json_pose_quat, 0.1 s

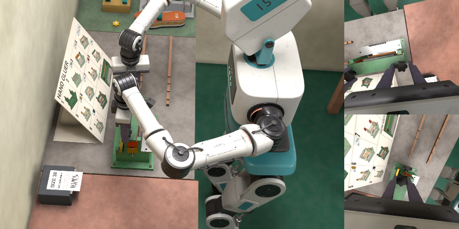R 491 -69 191, 0 0 -100, -99 -14 0, 34. L 496 122 191, 0 0 -100, 8 100 0, 49. Base. Camera 407 1136 1616, -4 -61 -79, -100 -1 5
{"right": {"position": [0.491, -0.069, 0.191], "rotation": [0.001, -0.755, 0.656, 0.002], "gripper": 0.034}, "left": {"position": [0.496, 0.122, 0.191], "rotation": [0.000, -0.038, -0.999, 0.000], "gripper": 0.049}, "base": [0.000, 0.000, 0.000]}

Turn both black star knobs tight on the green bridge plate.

{"right": {"position": [0.491, -0.070, 0.191], "rotation": [-0.001, -0.755, 0.655, 0.000], "gripper": 0.025}, "left": {"position": [0.497, 0.123, 0.190], "rotation": [0.000, 0.136, -0.991, 0.000]}}
